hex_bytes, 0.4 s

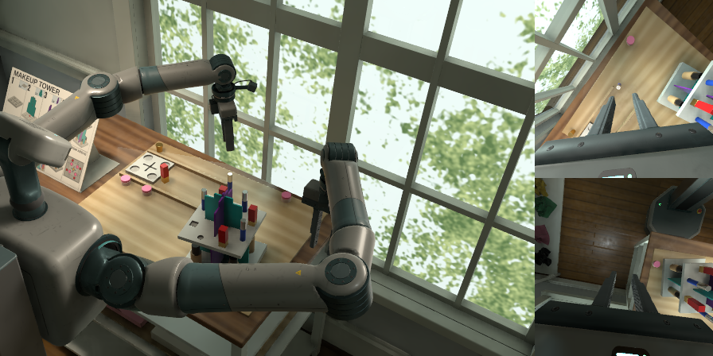R 189 1094 1059, -4 100 -9, -87 1 50, 36. L -67 1137 1530, 8 100 1, 24 -1 -97, 40. Base. Camera 1372, 3 64 77, 100 -5 0

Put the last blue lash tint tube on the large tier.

800800800800800800B877C87CDBFD8407EE5B1AFD800800800
